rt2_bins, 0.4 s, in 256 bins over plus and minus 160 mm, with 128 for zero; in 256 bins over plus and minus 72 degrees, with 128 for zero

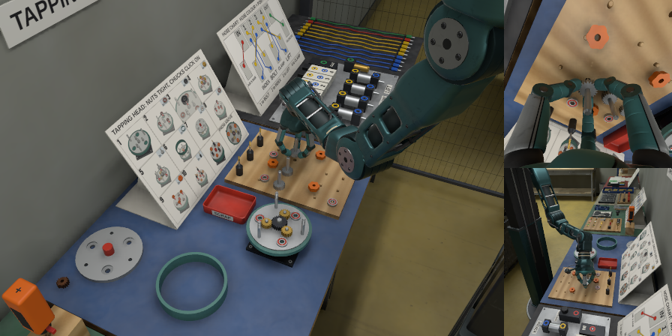R 487 -233 38, 0 0 -100, -43 90 0, 24, tips 0 -20 152, 18 10 152, -17 10 152. Base. Camera -31 573 846, 47 -56 -68, -77 -64 -1

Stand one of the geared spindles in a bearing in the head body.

0 118 160 180 127 128 148 240 128 131 127 125 127 126 131 126 126 128 128 128
